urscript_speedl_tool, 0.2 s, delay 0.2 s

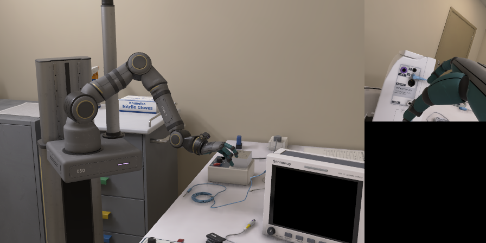R 173 539 1610, 75 64 -17, 34 -60 -73, 31, tips 13 8 106, 13 68 92, 6 36 63. Camera 739, 0 24 97, 100 1 0

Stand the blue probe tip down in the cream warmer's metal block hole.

speedl(in_tool([0.034, -0.175, -0.043, 0.52, -0.31, -0.36]), a=5)
rq_move(184)
set_thumb([0.003, 0.046, -0.024])
set_index([0.004, -0.007, 0.000])
set_middle([0.000, 0.000, 0.000])
